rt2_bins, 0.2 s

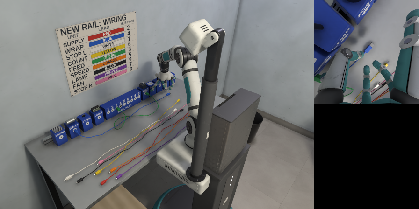R 581 -332 74, -2 -15 -99, -98 19 -1, 33, tips 0 -24 147, 112 -36 130, 14 20 147, -14 20 146, -111 -36 131. Base. Camera -408 812 969, 57 -60 -57, -72 -69 1

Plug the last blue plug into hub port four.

0 128 127 124 127 127 127 202 128 128 128 128 128 128 128 128 128 128 128 128 128 128 128 128 128 128
